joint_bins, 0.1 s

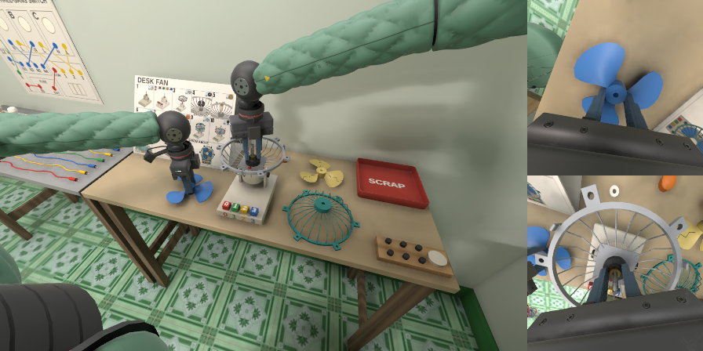R joints 118 1 -111 99 -64 67 53, 618 255 141, 0 0 -100, 57 -82 0, 25. L joints 116 83 -124 131 86 -82 -17, 533 442 27, 0 0 -100, 90 43 0, 32. Torso joints 522. Camera 139 37 510, 71 27 -65, 36 -93 0

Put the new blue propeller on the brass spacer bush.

130 129 130 128 130 131 127 57 130 129 131 129 131 124 128 0 128
